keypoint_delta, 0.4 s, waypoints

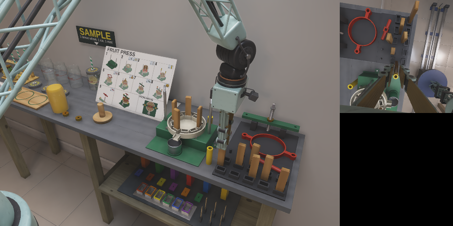R 182 617 727, -1 100 0, -48 -1 -88, 22. Camera 737, -1 56 83, 100 2 0

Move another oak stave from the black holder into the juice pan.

R499506500500500496504500504
